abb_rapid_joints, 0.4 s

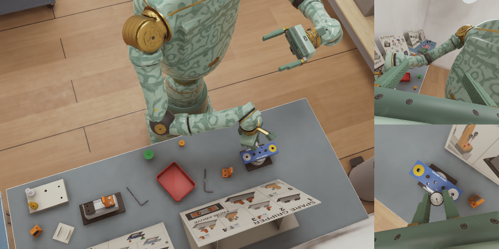R joints 33 19 -45 102 63 -110 -120, 471 -94 1010, 34 14 -93, 39 -92 0, 25. L joints 39 40 -32 114 -71 84 -77, 326 65 1300, -37 -93 -7, -93 36 9, 110. Torso joints 495. Base. Camera 585 -659 2288, -25 31 -92, 69 72 5
T_ROB_R: MoveAbsJ [33.4,19.4,-45.1,101.8,62.9,-109.6,-119.6], vmax, fine, tool0;
T_ROB_R: g_MoveTo 25.3;
T_ROB_L: MoveAbsJ [39.2,39.6,-32.3,114.0,-71.3,83.7,-77.5], vmax, fine, tool0;
T_ROB_L: g_MoveTo 110.0;
Set_torso [495.1];
Set_base [0.0,0.0,0.0];

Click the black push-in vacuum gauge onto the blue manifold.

T_ROB_R: MoveAbsJ [35.8,14.7,-45.3,92.4,57.4,-103.9,-122.6], vmax, fine, tool0;
T_ROB_R: g_MoveTo 1.3;
Set_base [0.0,-0.1,0.0];
